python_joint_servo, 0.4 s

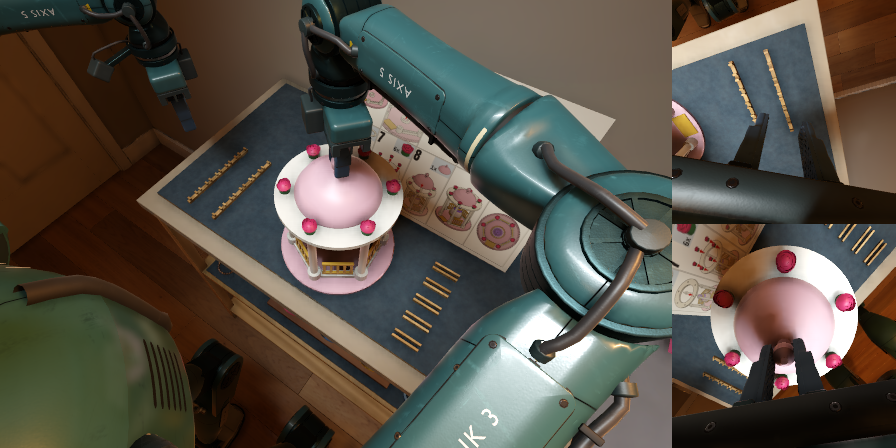R joints 112 15 -99 85 -69 88 110, 460 -14 246, 0 0 -100, -65 -76 0, 21. L joints 107 63 -104 107 -82 89 13, 436 306 180, 0 -1 -100, 50 87 -1, 34. Torso joints 371. Base. Camera 168 -213 647, 43 30 -85, 57 -82 0
right.servo_j([1.952, 0.255, -1.735, 1.492, -1.198, 1.537, 1.912])
right.gripper.move(0.021)
left.servo_j([1.873, 1.100, -1.811, 1.862, -1.427, 1.554, 0.223])
left.gripper.move(0.034)
torso.move(0.371)
base.move(0.000, 0.000, 0.000)

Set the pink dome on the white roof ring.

right.servo_j([1.952, 0.257, -1.735, 1.495, -1.198, 1.537, 1.913])
right.gripper.move(0.036)
